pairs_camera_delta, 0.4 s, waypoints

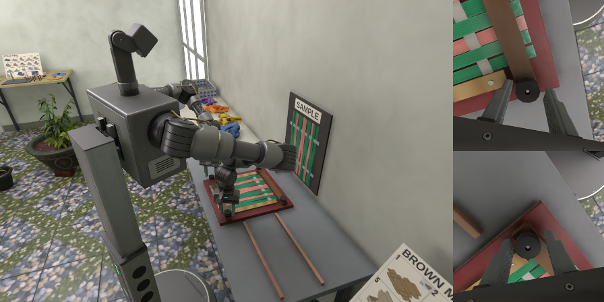R 5 283 1207, 3 86 51, -99 -6 16, 44. L -84 134 1445, 3 86 51, -97 -10 23, 44. Base. Camera 908, -3 -86 -51

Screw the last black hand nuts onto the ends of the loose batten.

R: position x=+2 y=-26 z=-25 rotation rx=+0.1 ry=+0.1 rz=+0.0 | L: position x=-75 y=-64 z=+7 rotation rx=+0.1 ry=+0.0 rz=+0.0 | base forward=+0 left=+0 turn_left=+0.0
